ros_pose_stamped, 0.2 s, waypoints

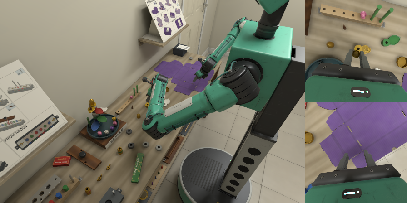R 383 -356 80, 38 -18 -91, -43 -90 0, 50. L 591 41 92, 43 0 -90, 0 -100 0, 23. Base. Camera 72 889 975, 37 -64 -67, -87 -50 0
right_pose: {position: {x: 0.3833, y: -0.3556, z: 0.0805}, orientation: {x: 0.953, y: -0.212, z: 0.212, w: 0.049}}
right_gripper: {position: 0.0499}
left_pose: {position: {x: 0.5907, y: 0.0414, z: 0.0917}, orientation: {x: -0.976, y: -0.001, z: -0.218, w: 0.001}}
left_gripper: {position: 0.0231}
base: {forward: 0.0000, left: 0.0000, turn_left: 0.000}

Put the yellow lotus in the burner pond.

right_pose: {position: {x: 0.3832, y: -0.3553, z: 0.0807}, orientation: {x: 0.953, y: -0.212, z: 0.212, w: 0.050}}
left_pose: {position: {x: 0.5386, y: 0.0371, z: 0.0892}, orientation: {x: -0.976, y: -0.001, z: -0.217, w: 0.001}}
left_gripper: {position: 0.0207}
base: {forward: 0.0000, left: 0.0001, turn_left: 0.000}
